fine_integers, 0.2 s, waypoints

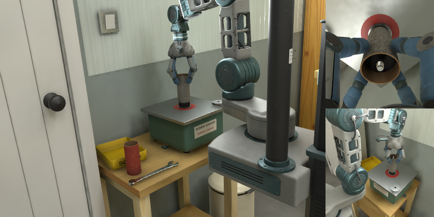R 516 -66 273, 0 0 -100, 100 0 0, 48, tips 0 -34 157, 35 0 157, 0 33 158, -33 0 157. Camera -452 820 566, 75 -59 -30, -64 -77 -8
51645,-6592,27250,-22238,-22185,19,4771,0,-3354,15721,3468,0,15741,0,3317,15775,-3282,0,15683

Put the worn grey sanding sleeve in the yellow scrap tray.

51672,-6592,31766,-22240,-22183,24,3294,0,-2675,15518,2195,0,15286,0,1946,15302,-2204,0,15272
